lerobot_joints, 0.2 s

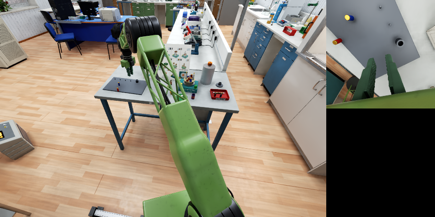R joints -12 53 64 0 63 -35, 1048 209 105, 0 0 -100, 73 -69 0, 22. Torso joints 633. Base. Camera 20 176 679, 71 -16 -69, -22 -97 0
{"j1.pos": -11.9, "j2.pos": 52.9, "j3.pos": 63.8, "j4.pos": 0.1, "j5.pos": 63.2, "j6.pos": -34.7, "grip.pos": 21, "t1.pos": 632.7, "forward.pos": 0.0, "left.pos": 0.0, "turn_left.pos": 0.0}

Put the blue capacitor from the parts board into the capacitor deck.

{"j1.pos": -14.4, "j2.pos": 55.7, "j3.pos": 58.5, "j4.pos": 0.1, "j5.pos": 65.7, "j6.pos": -30.7, "grip.pos": 21, "t1.pos": 632.7, "forward.pos": 0.0, "left.pos": -0.2, "turn_left.pos": 0.0}
